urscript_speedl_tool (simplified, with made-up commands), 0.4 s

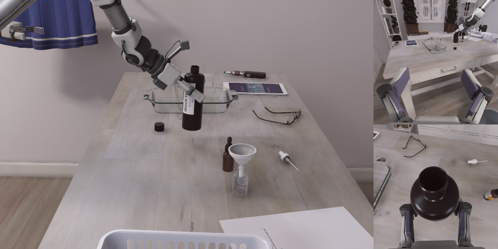R 35 427 1236, 78 62 14, 21 -5 -98, 55. L -591 364 1746, 92 7 -39, -39 2 -92, 96. Camera 1452, 0 39 92, 100 -1 0

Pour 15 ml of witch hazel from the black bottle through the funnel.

right: speedl(in_tool([-0.018, 0.234, -0.015, -0.46, -0.11, 0.19]), a=5)
right: rq_move(124)
left: speedl(in_tool([0.000, 0.000, 0.000, 0.00, 0.00, 0.00]), a=5)
left: rq_move(0)
